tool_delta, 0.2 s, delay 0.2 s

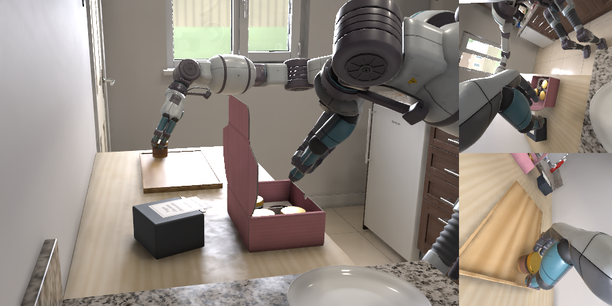R -227 374 1555, -41 91 4, -5 2 -100, 63, tips 21 16 154, 30 100 155, 6 100 155. L 120 219 735, -49 85 20, -38 0 -92, 36, tips 22 -30 153, 30 -86 154, 6 -87 154. Base. Camera 445, 0 26 97, 100 0 0

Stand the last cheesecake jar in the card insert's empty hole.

R502500504500500500496t500504500i500498500m500498500 L500500500500500500501t500500500i500499500 B500500500
